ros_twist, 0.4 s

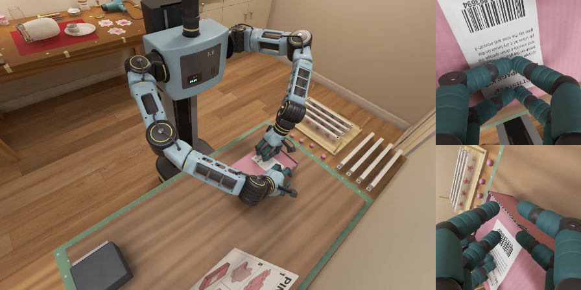R 620 -14 124, 5 85 -53, 40 -50 -77, 17, tips 19 -16 131, 19 17 131, -19 16 131, -19 -16 131. L 495 27 94, -5 -29 -96, -19 -94 29, 0, tips 19 10 130, 19 -3 127, -19 0 127, -19 13 131. Base. Camera 741 -486 782, -45 45 -77, 65 76 6

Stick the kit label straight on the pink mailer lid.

right_twist: {linear: {x: 0.000, y: 0.000, z: 0.000}, angular: {x: 0.00, y: 0.00, z: 0.00}}
right_gripper: {position: 0.016}
right_thumb: {thumb_x: 0.000, thumb_y: 0.000, thumb_z: 0.000}
right_index: {index_x: 0.000, index_y: 0.000, index_z: 0.000}
right_middle: {middle_x: 0.000, middle_y: 0.000, middle_z: 0.000}
right_ring: {ring_x: 0.000, ring_y: 0.000, ring_z: 0.000}
left_twist: {linear: {x: 0.004, y: 0.002, z: -0.001}, angular: {x: 0.01, y: 0.00, z: -0.41}}
left_gripper: {position: 0.000}
left_thumb: {thumb_x: 0.000, thumb_y: 0.000, thumb_z: 0.000}
left_index: {index_x: 0.000, index_y: 0.000, index_z: 0.000}
left_middle: {middle_x: 0.000, middle_y: 0.000, middle_z: 0.000}
left_ring: {ring_x: 0.000, ring_y: 0.000, ring_z: 0.000}
cmd_vel: {linear: {x: 0.000, y: 0.000}, angular: {z: 0.000}}
